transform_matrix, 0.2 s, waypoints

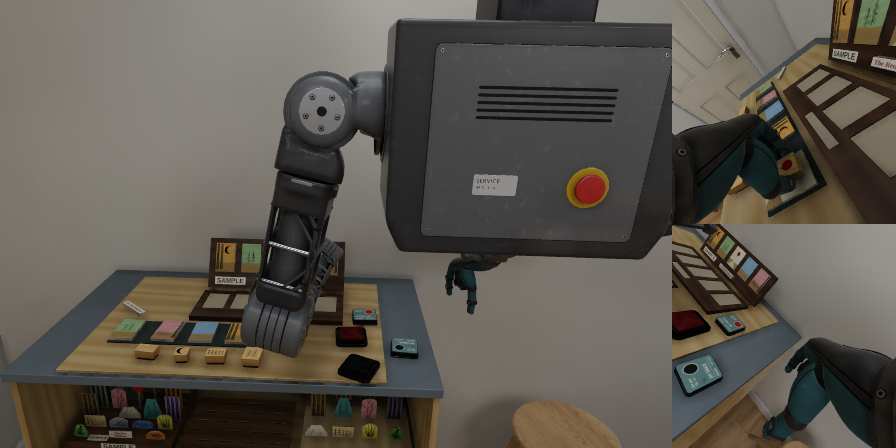R 394 -60 123, -1 0 -100, 94 34 -1, 53, tips 15 0 124, 15 93 125, 6 44 74, -10 40 66. L 385 374 42, 0 0 -100, 3 -100 0, 24, tips 14 -27 124, 23 -65 126, 6 -66 125, -10 -43 56. Base. Camera -620 209 652, 95 3 -33, 4 -100 2
right matrix: -0.336 0.942 -0.012 0.394 0.942 0.336 0.004 -0.060 0.008 -0.010 -1.000 0.123; gripper: 0.053; thumb: 0.015 0.000 0.124; index: 0.015 0.093 0.125; middle: 0.006 0.044 0.074; ring: -0.010 0.040 0.066
left matrix: 0.999 0.034 -0.003 0.385 0.034 -0.999 0.000 0.374 -0.003 0.000 -1.000 0.042; gripper: 0.024; thumb: 0.014 -0.027 0.124; index: 0.023 -0.065 0.126; middle: 0.006 -0.066 0.125; ring: -0.010 -0.043 0.056
base: 0.000 0.000 0.000

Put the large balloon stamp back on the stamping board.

right matrix: -0.336 0.942 -0.012 0.394 0.942 0.336 0.004 -0.060 0.007 -0.010 -1.000 0.123
left matrix: 0.999 0.034 -0.004 0.383 0.034 -0.999 -0.002 0.377 -0.004 0.002 -1.000 0.057; gripper: 0.009; thumb: 0.019 -0.061 0.110; index: 0.021 -0.046 0.119; middle: 0.006 -0.050 0.118
